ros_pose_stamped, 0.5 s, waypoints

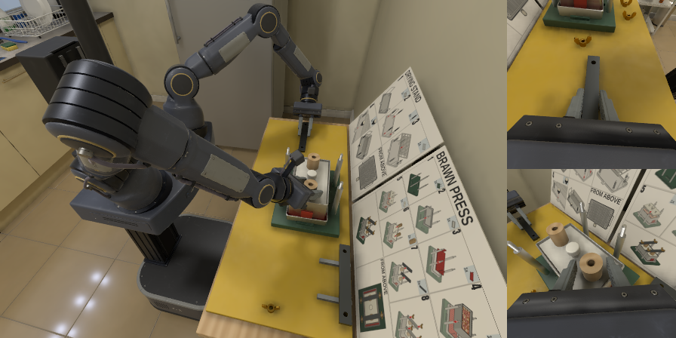R 526 -55 132, 52 64 -57, 77 -63 0, 50. L 480 322 29, 1 -77 -64, -100 -1 0, 26. Base. Camera 514 -541 665, -20 69 -70, 97 24 -5
right_pose: {position: {x: 0.5258, y: -0.0554, z: 0.1321}, orientation: {x: -0.802, y: -0.378, z: -0.418, w: 0.199}}
right_gripper: {position: 0.0501}
left_pose: {position: {x: 0.4801, y: 0.3219, z: 0.0291}, orientation: {x: 0.644, y: -0.637, z: 0.302, w: 0.297}}
left_gripper: {position: 0.0256}
base: {forward: 0.0000, left: 0.0000, turn_left: 0.000}

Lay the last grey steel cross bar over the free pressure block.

right_pose: {position: {x: 0.5095, y: -0.1044, z: 0.1370}, orientation: {x: -0.789, y: -0.429, z: -0.388, w: 0.210}}
right_gripper: {position: 0.0471}
left_pose: {position: {x: 0.4860, y: 0.2993, z: 0.0862}, orientation: {x: 0.716, y: -0.557, z: 0.333, w: 0.258}}
left_gripper: {position: 0.0000}
